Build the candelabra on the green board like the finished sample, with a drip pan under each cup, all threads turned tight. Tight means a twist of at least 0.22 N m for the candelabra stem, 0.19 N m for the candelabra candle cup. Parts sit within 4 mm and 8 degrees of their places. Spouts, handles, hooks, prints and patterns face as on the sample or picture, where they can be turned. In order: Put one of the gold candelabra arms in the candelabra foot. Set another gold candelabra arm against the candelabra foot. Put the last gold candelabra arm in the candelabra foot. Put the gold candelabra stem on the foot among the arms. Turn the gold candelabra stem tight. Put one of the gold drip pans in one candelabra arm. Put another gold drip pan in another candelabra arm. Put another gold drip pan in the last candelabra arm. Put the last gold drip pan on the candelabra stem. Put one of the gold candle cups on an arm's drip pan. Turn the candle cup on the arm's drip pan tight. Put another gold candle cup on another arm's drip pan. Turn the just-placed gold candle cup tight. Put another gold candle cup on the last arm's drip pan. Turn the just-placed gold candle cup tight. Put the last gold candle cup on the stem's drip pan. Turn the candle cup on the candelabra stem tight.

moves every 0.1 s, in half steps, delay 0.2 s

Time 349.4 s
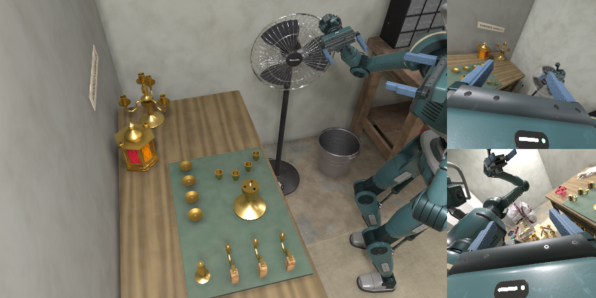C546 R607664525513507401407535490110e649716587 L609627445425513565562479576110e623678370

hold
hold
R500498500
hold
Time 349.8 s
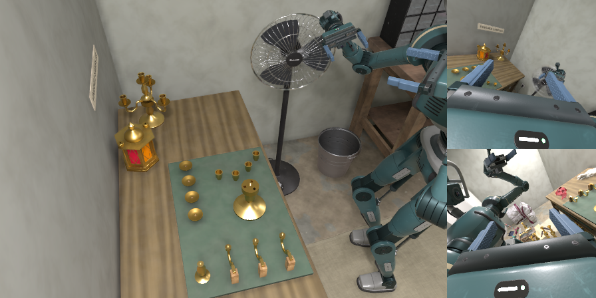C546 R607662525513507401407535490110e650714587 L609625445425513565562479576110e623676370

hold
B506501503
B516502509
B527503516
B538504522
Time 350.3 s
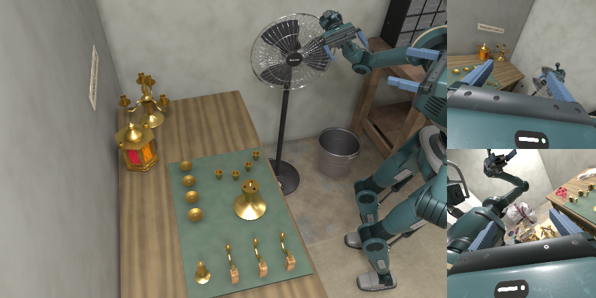C546 R607662524513507401407535490110e649714587 L609625445425513565562479576110e623676370

B548505527
B555506532
B560507535
L499500499 B564508537
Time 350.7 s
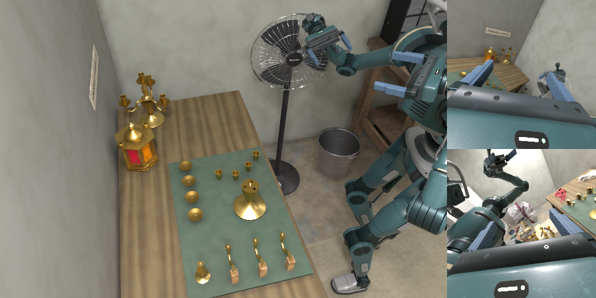C546 R589662518519507402407535484110e627713583 L596625439421513560557479580110e614676365

B566508538
B565508538
B562507536
B559507534
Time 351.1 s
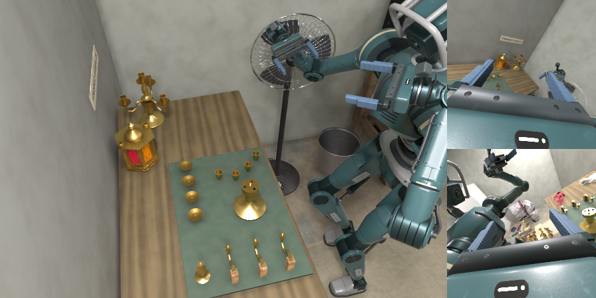C546 R553662503531507405410535473110e579713571 L570625425414513550546479586110e597676353

B553506531
B545505526
B535504521
B525503515
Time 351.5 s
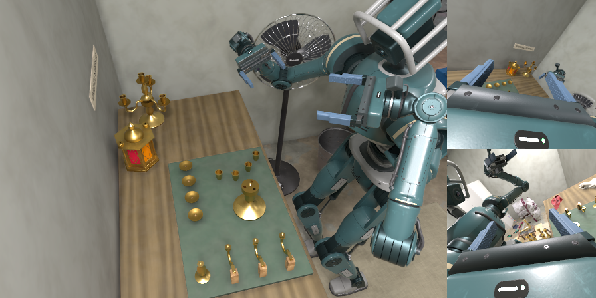C546 R526662488541507409413535464110e547713559 L551625412410513541538478590110e585676343

B514502508
hold
hold
hold
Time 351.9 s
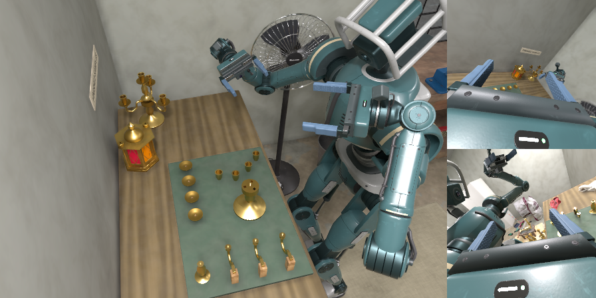C546 R517662481544507411415535461110e538713554 L544625406408513537534478591110e582676340

hold
hold
hold
hold
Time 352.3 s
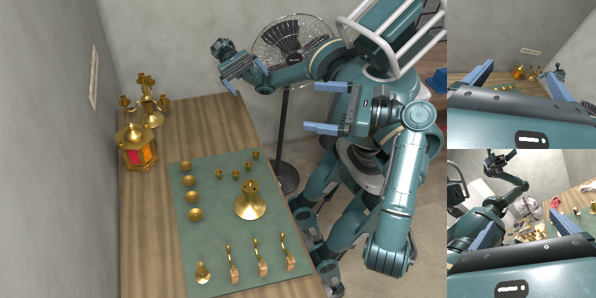C546 R518662482544507410415535461110e538713554 L545625407408513537534479591110e582676340

R486516512520504496500 L498524493490502493460
R473532526541508494500 L497550483478504488460
R464542535552514494500 L493578472467506483460
R460546540556518492500 L492600465457508476460
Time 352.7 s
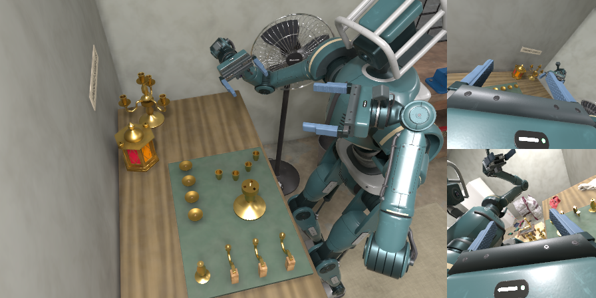C546 R515664483542515411415540466110e537709558 L545628406409518538535482592105e585679339

R456548541559524492500 L493612461452512472460e553546490
R455548543559526495500 L496614461454514471460e566538488
R455548545557530498500e501438537 L496614461454518471461e574530485
R456546547554534498500e506444535 L496612461455520472500e572518488
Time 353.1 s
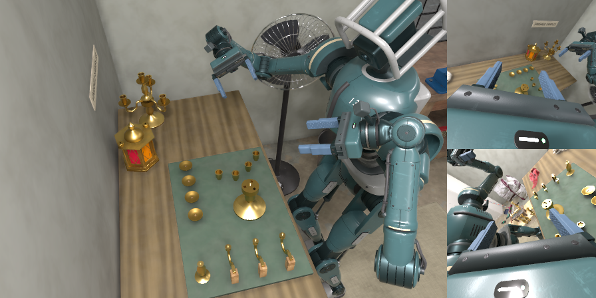C546 R507674492531550419415552499110e536697566 L543650398417544534540505591069e596689337

R456544547551538501500e507448531 L497612459456522470500e570508489
R454544547548538504500e507452525 L499610460458524469500e561494491
R454542547546540507500 L499610463462526467500
R454542550546544510500 L500612467463528466500e531486493
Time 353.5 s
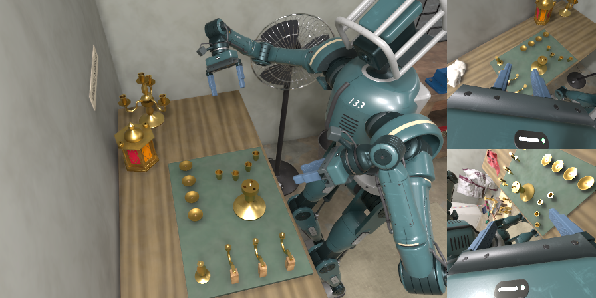C546 R497684501513578439420545541110e537685573 L542674390434571527557522579034e611691335

R452540548543546513500 L502612472465530467500e524478492
R455538548539546517500 L505612477466532466500e496496499
R455536548536546520500 L505612483470534464500
R454534547533546523500 L507610487473534464500e468520508
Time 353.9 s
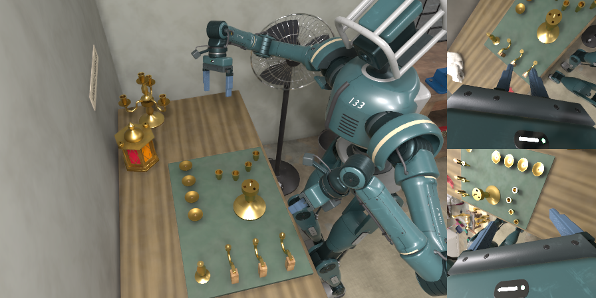C546 R487693512490594467438520576110e537681575 L542699383459590517578524558034e614690334

R459530541526540522500 L510606493476534464500e465512508
R469522534520532519500 L510598495479532467500e464514510
R482512519512518511500 L507578498485526472500e466512510
R495504506504506504500 L506554500491518481500e476502505
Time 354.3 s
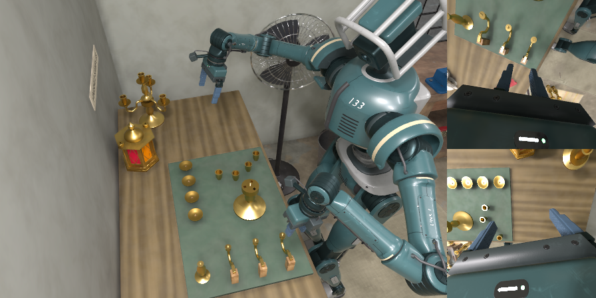C546 R478700521469595495464493593110e538681575 L544722380488599505594509532034e607694336

L503526500
L501506501499502499500
hold
L500500500
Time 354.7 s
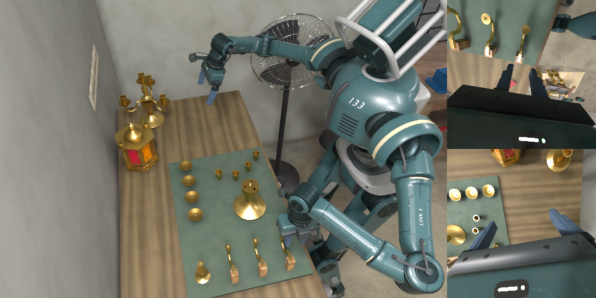C546 R476701523466594501470489595110e538681575 L545732380500600500598500522034e604694337

L499504499
L498522496
L497544494
L496568493501498501500
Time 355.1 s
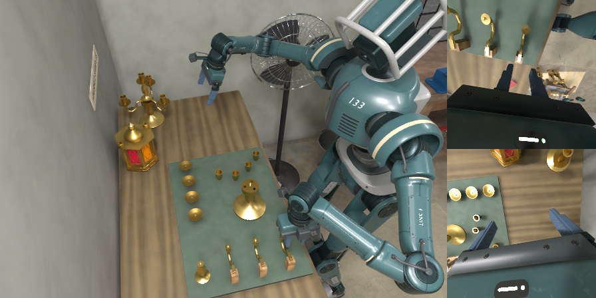C546 R476701523466594500470489595110e538681575 L545733379500600500598500522034e604694337

L496580496
L497568497501498501500
L500544500
L500522500
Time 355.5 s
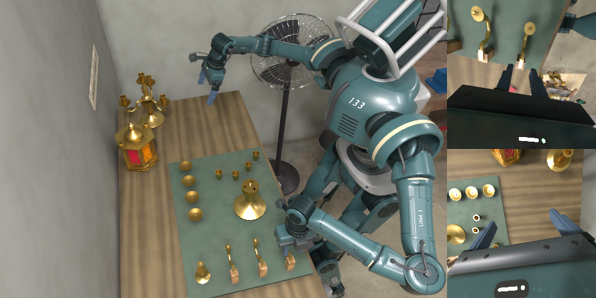C546 R476701523466594500470489595110e538682575 L544746378500600501597500523034e607697338

L500506500
hold
L500500500499500501466
hold
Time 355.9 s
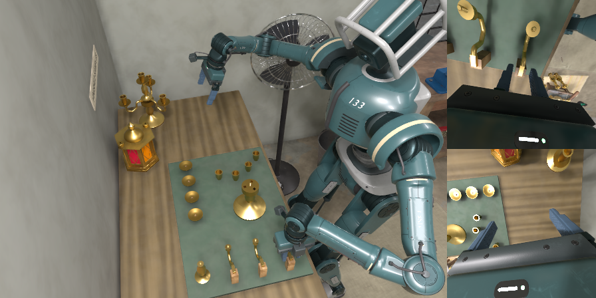C546 R476701523466594500470489595110e538681575 L544752378499600501597501523034e608699338

L500500500500500500500
hold
hold
hold
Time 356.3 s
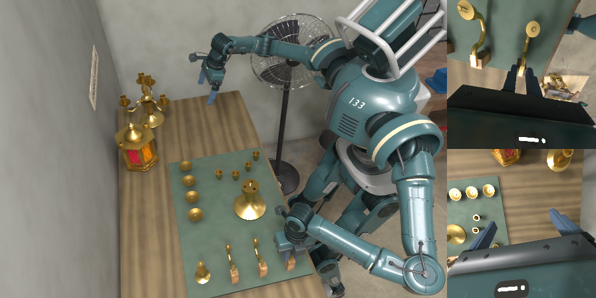C546 R476701523466594500470489595110e538681575 L544752378499600500597501523015e608699338

hold
hold
L500488500
L500472500
L501450501500502500500
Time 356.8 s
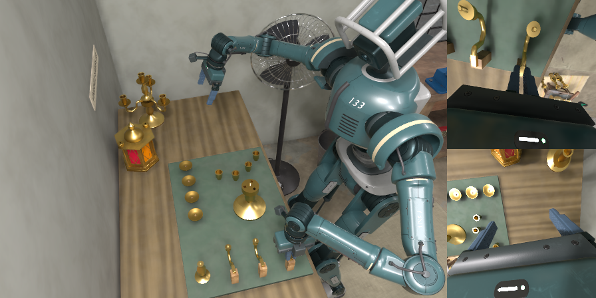C546 R476701523466594500470489595110e538681575 L544752378499600501597501523009e608699338

L499434504500506500500
L493424516503512500500
L486422530503514500500
R500500500 L479432549500516500500e435490511
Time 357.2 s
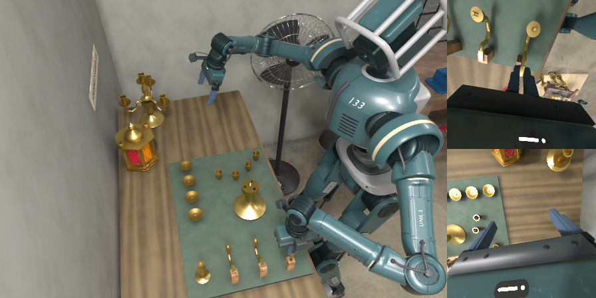C546 R476701523466594500470489595110e538681575 L544740379499600501598501520009e605696337

L471442566500516500500e418474514
L466456580503518500500e412468522
L462468588503518500500e409466530
L462478593503518500500e408460537
